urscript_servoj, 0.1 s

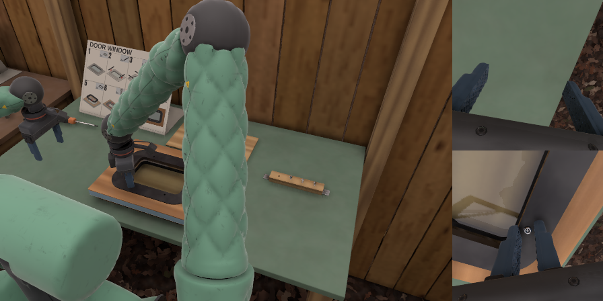R joints 146 -1 -138 115 -34 42 132, 584 111 68, 0 0 -100, -93 -38 0, 17. L joints 112 70 -99 118 -79 96 -54, 641 397 122, 0 0 -100, -98 22 0, 88. Torso joints 490. Base. Camera -175 -299 870, 76 11 -64, 14 -99 1
servoj([2.5429, -0.0227, -2.4012, 2.0145, -0.5871, 0.7295, 2.2969]) # right
rq_move(216) # right
servoj([1.9494, 1.2178, -1.7353, 2.0635, -1.3713, 1.6787, -0.9470]) # left
rq_move(51) # left
set_torso([0.490])
set_base([0.000, 0.000, 0.0000])

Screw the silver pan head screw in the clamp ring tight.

servoj([2.4708, 0.0521, -2.3269, 2.0163, -0.7426, 0.7979, 1.9535]) # right
servoj([1.9491, 1.2169, -1.7355, 2.0630, -1.3713, 1.6786, -0.9467]) # left
set_base([0.000, 0.000, 0.0004])
